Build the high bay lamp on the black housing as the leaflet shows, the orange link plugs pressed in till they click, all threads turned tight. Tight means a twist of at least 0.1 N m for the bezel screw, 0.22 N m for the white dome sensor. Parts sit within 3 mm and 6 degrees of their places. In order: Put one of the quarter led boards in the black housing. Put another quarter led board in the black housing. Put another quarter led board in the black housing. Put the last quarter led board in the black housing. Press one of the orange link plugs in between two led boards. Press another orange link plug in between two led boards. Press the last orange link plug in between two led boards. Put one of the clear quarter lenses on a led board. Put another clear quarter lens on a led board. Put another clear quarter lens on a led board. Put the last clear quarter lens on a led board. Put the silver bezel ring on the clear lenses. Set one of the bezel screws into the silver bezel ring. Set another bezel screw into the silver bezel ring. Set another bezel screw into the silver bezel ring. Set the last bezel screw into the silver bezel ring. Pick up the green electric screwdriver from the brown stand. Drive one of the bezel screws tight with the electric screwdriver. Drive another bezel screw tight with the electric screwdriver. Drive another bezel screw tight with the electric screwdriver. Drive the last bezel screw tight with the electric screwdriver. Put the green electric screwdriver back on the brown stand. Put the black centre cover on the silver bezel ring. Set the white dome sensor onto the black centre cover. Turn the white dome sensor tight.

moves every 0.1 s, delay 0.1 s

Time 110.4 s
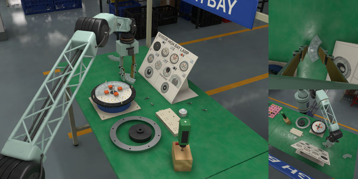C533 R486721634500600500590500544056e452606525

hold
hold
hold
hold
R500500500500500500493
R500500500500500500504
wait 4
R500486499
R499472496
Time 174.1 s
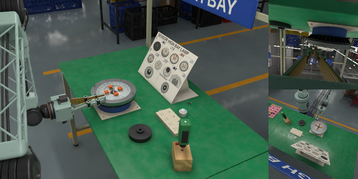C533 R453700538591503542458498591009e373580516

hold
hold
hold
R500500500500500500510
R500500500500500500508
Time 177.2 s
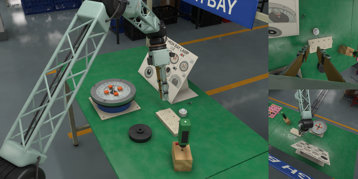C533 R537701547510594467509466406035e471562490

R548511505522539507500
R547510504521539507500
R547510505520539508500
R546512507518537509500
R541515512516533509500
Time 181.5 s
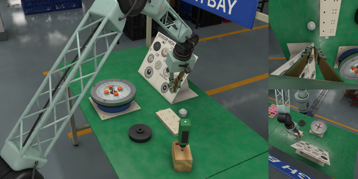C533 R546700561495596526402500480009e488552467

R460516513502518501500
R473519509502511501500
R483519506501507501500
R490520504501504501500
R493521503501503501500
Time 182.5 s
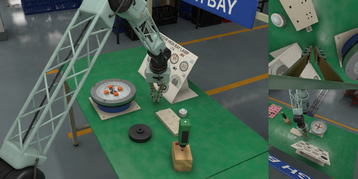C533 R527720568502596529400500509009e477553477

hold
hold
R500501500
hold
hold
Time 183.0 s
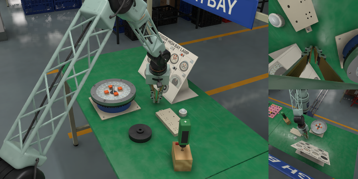C533 R527721568503596529400500509009e478554478

R500501500500500500510
hold
hold
hold
hold
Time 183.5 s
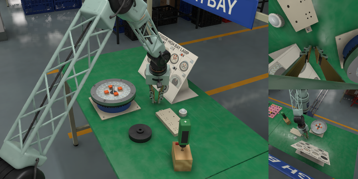C533 R527722568502595530400500509019e478554478

hold
R500494500500499500500
R500483500500498499500
R500476499499492498500
R500477499498482495500
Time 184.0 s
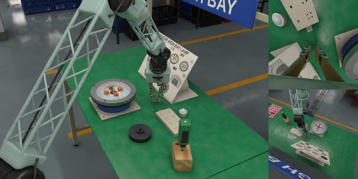C533 R527717568503595530400501506019e477553477

R501483499497472493500
R500488499497464491500
R500491499496459490514
R500493499496458490500
R500495499496458491500
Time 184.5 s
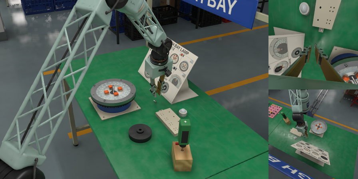C533 R527709567501597525416514448020e475549474

R501497499496458491500
R500498499497458492500
R500499499497459492500
R501499498497459492500
R500499499496458493500
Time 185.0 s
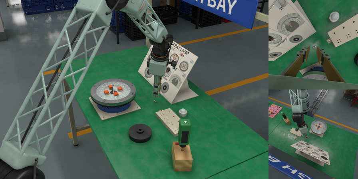C533 R528708567499598519481519404033e475550476

R501500498496458494500
R501501499497458494500
R500501499497458494500
R500501499497458495500
R500502499496458495500
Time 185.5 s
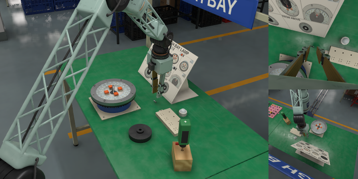C533 R528708566499599512557511419033e475553478

R500503498496458496500
R499505499496458496500
R501507499496458497500
R500509499496460498500
R501512499497463498500
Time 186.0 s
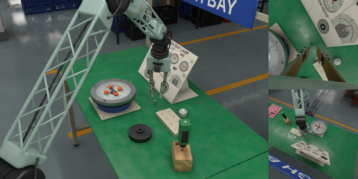C533 R528710565499600504599502484033e475556482

R500515499498471498500
R500518499498483499500
R500514500499493500500
R500507501500498500500
hold
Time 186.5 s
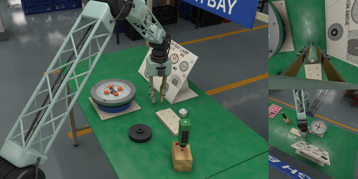C533 R528718565499600500598501521033e476561486

hold
hold
hold
R500501499500495500484
R500503499500490500500
R500504499500488500500
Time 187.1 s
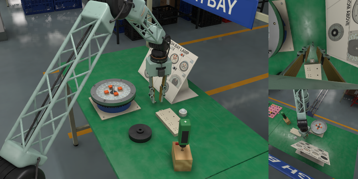C533 R528718565500600500597500523033e476562486

R500506500500488500500
R500509500500492500500
R500512500500497500500
R500508499500499500500
hold
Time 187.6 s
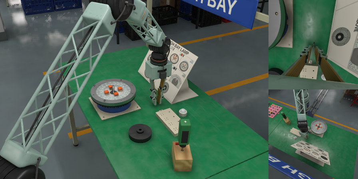C533 R528722564500600500592500539017e477564488

hold
R500500501500500500482
hold
hold
hold
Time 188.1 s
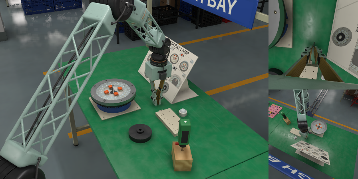C533 R528723564500600500592500540010e477564488

hold
hold
R500488500
R499474500500499499500
R494458502497497498500
R488452506493493495500
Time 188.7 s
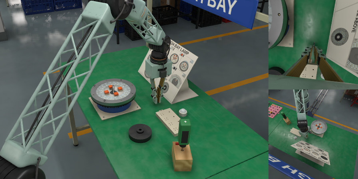C533 R528717564500600500592500540009e476561486

R477451512487487490500
R468457516483482485500
R463470519480481481500
R463481519480481479500
R463489520480481478500
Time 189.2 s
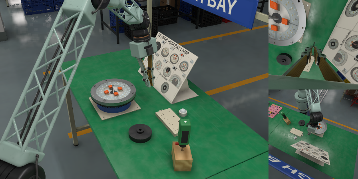C533 R515694571521596482578494562009e456555492

R463490520480481476500
R462491521481481474500
R461492521482481472500
R459491521483480470500
R458492523483479468500
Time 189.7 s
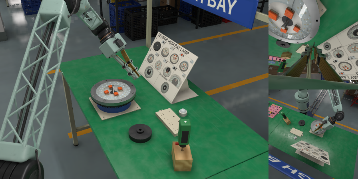C533 R496688581565570469549493587009e426566509

R456492524483478465500
R460501523487480468500
R468512518491483475500
R481520511494489484500
R491522505497495492500
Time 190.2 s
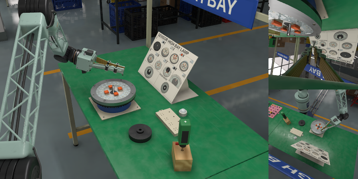C533 R475687592597520487513500599009e398584523

R498517502
R500508500
hold
hold
hold
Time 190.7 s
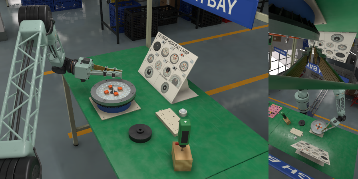C533 R473694594599512491509501600009e395592526

hold
R499502500
R499504500
R499506500
R500506500
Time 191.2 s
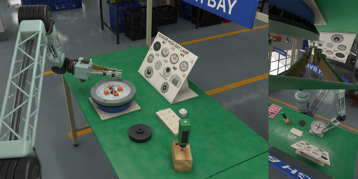C533 R473695594599513491509501600009e395593527

R500506500
R500505500
R500505500
R500505500
R500504500
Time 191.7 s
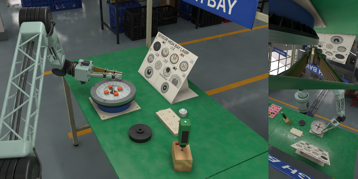C533 R473698594599513491509501600009e395595528

hold
hold
R500500500500500500510
R500501500500500500508
hold
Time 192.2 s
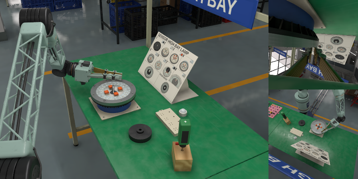C533 R473699594599513491509501600010e395596528

R500500500
hold
R500491500
R500479499
R504468491503502502500
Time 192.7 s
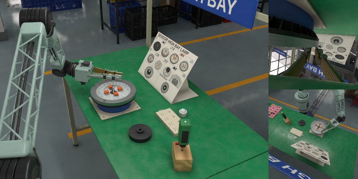C533 R473698594599512491509502600017e395595528

R510463482506505505540
R518468467510510508500
R525478455514515511500
R529485448516519512500
R529487446518521512500
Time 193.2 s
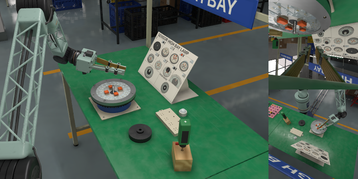C533 R480682581595524482521489597029e402574516

R529488446519522512500
R529487446519524511500
R529487446519526511500
R529488446520527510500
R529487445520528508500
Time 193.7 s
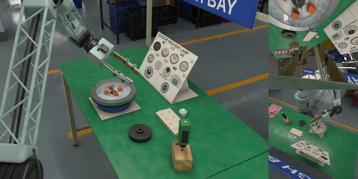C533 R495675552577551462559466573057e420552498

R529487446520529508500
R529487447520530507500
R529487445520531506500
R528487447520531505500
R527487449519531504500
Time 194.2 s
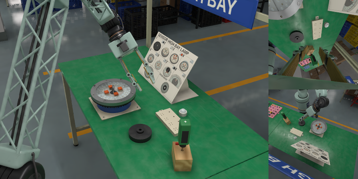C533 R510668523547576454588456517057e439533473

R527487451517531503500
R526488453516531502500
R525488454515530502500
R524488455514530501500
R524489456514530500500
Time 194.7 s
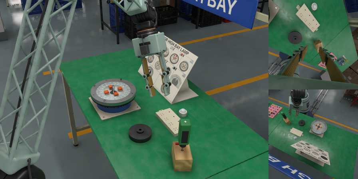C533 R524662497518592464581465453057e452521445

R524489456513530500500
R524489456513531500500
R524490457513531500500
R523489457512530499500
R523492459511529499500
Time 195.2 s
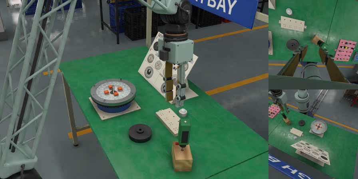C533 R537656473502599485540485410057e456514421

R519503465509525499500
R515513473506519499500
R508520485502511499500
R503520495500504499500
R500513500
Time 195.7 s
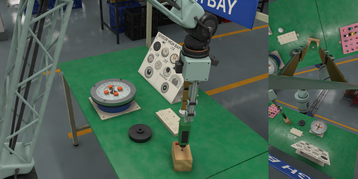C533 R546659456499600501500501400057e459512408

R500505500
R500500501499500499500
R500500501
hold
hold
